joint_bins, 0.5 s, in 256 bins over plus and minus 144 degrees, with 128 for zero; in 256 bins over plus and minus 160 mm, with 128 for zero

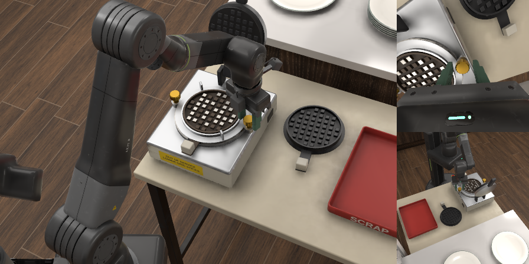R joints 32 41 84 0 54 -167, 459 -330 885, 0 0 -100, -71 -70 0, 42. Torso joints 423. Base. Camera -493 -367 2047, 61 11 -78, 6 -99 -9

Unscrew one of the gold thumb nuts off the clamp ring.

128 128 128 128 128 159 97 128 128 128 128
